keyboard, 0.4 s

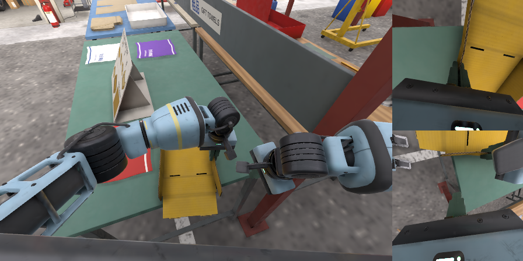R 167 465 245, -11 94 33, -31 -34 89, 0. L 60 531 348, -6 100 0, -100 -6 -8, 2. Base. Camera 1395, 0 75 67, 100 0 0

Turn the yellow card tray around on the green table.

L> d6 f19 w29 i1 q13
